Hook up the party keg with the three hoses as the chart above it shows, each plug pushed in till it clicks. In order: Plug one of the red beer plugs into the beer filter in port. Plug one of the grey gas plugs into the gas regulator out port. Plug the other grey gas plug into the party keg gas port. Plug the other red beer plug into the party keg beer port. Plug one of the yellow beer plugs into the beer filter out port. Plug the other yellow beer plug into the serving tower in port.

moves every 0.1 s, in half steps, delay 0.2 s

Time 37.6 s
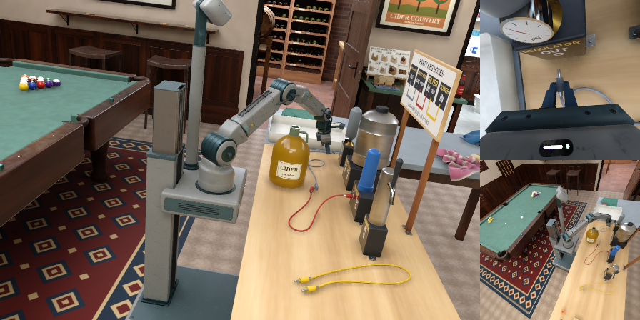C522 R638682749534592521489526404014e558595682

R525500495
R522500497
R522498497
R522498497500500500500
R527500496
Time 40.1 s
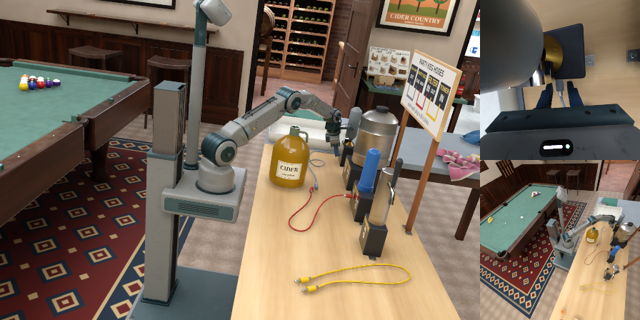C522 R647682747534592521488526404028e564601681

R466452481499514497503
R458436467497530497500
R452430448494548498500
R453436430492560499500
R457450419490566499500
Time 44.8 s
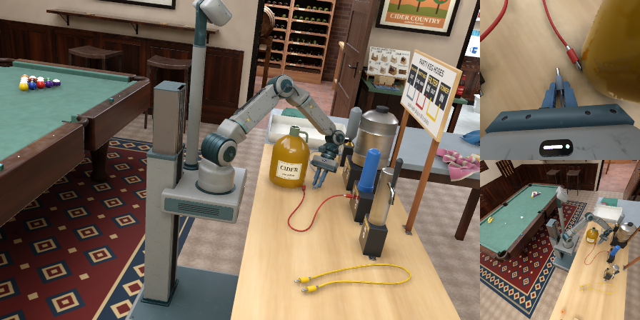C522 R608692666472587459418500557015e554589681

R521452513498466499500
R525450521498460499500
R524452525496456501500
R523454526497454501500
R520456530498454499500
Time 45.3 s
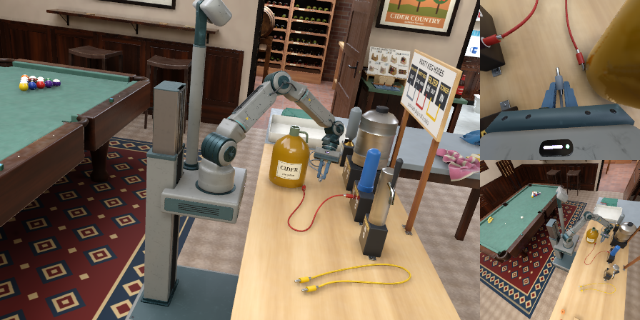C522 R613680669484586451405500531015e548584681

R517462531500454500500
R515468532500452500500
R515472532500454500500
R511478531500456500500
R509484530502456501500
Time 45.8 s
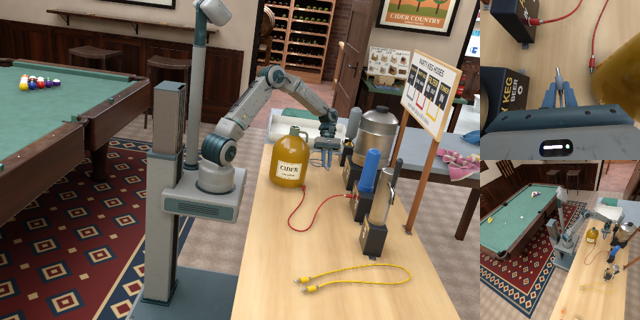C522 R618670677506585448401500488015e541578681

R509486530502458501500
R507488532502458501500
R505494531502458501500
R505498529502460501500
R506502527502462501500
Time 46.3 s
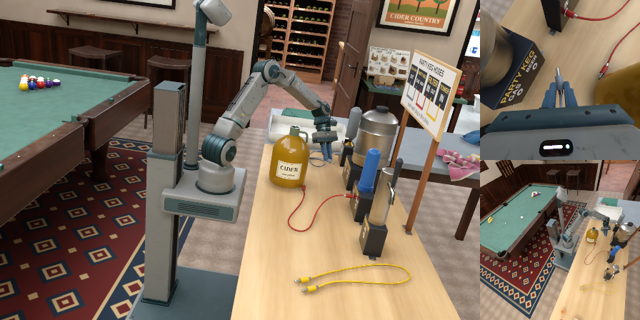C522 R620666686525586456413500450015e536573678

R506506527502462501500
R504510527502464501500
R505514525500466500500
R507516523500466500500
R510520522502468501500
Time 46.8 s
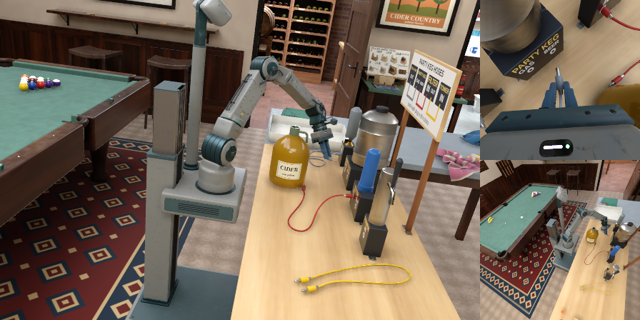C522 R622668693538587468436500423015e534571676

R511522518502470501500
R511524516500472500500
R512526514500474500500
R513526513500478500500
R516526509502480501500
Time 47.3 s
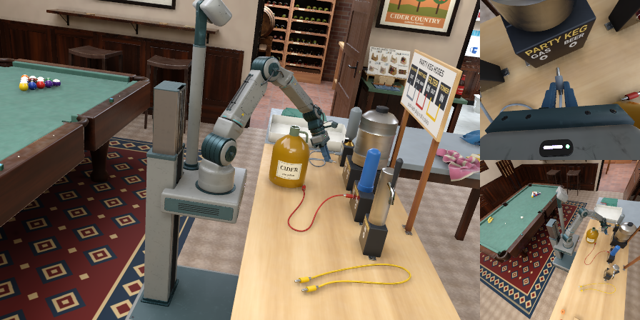C522 R625674698546587480460500408015e536572675

R516524507502480501500
R515522505500482500500
R513518504500486500500
R511514504500488500500
R508508501
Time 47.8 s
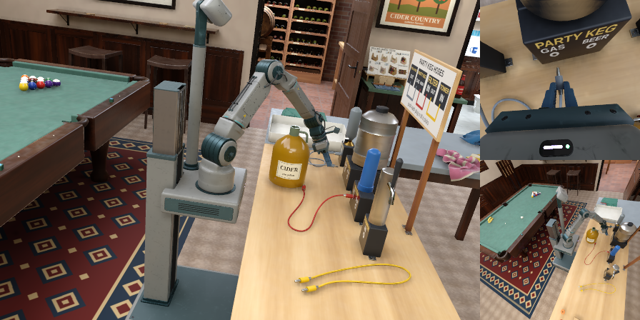C522 R629680700548587489477500403015e541574675

hold
hold
hold
hold
R510500495
R521500492499498502500
